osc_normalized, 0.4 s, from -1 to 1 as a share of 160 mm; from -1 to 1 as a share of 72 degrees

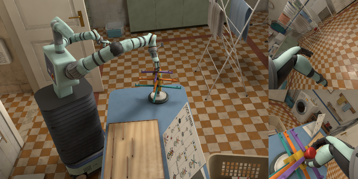R 568 -434 265, 0 -1 -100, -43 -90 1, 40, tips 12 14 104, 19 67 106, 5 66 105. L 506 242 150, 0 0 -100, -100 0 0, 81, tips 13 10 103, 18 -89 104, 3 -90 105. Base. Camera -260 -1679 1256, 36 71 -61, 85 -52 -10

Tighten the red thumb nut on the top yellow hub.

[-0.003, -0.002, -0.003, 0.004, -0.001, 0.582, 0.01, 0.000, 0.000, 0.000, 0.008, -0.005, -0.006, 0.000, 0.000, 0.000, -0.002, 0.002, 0.001, 0.000, 0.000, 0.000, -1.00, 0.000, 0.000, 0.000, 0.000, 0.000, 0.000, 0.000, 0.000, 0.000, 0.000, 0.000, 0.000]
